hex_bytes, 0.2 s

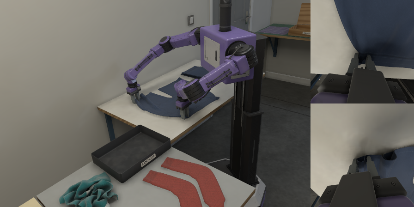R -230 886 1770, 4 100 5, 71 -6 70, 28. L 104 885 1491, 5 100 5, 71 -7 70, 24. Base. Camera 900, -5 46 89, 100 10 0

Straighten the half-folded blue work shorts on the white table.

8078038037EB7F27FFC348048037FE7FF80A7EBCE4800800800
